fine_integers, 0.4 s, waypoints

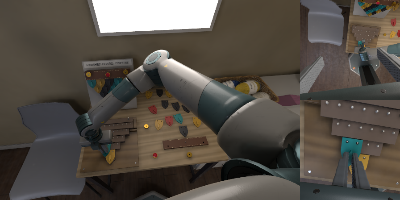R 463 89 43, 0 0 -100, -25 -97 0, 9. L 611 171 690, 0 0 -100, 0 -100 0, 128. Base. Head -21 50. Camera 128 -27 769, 59 -24 -77, -37 -93 0
46287,8943,4286,31128,-3978,44,889,61069,17122,68991,31414,17,-36,12800,0,0,0,-3750,8730

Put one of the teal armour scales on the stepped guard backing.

46255,8965,4193,31100,-4112,30,2789,61063,17126,68988,31424,19,-17,12800,5,0,1,-3746,8723
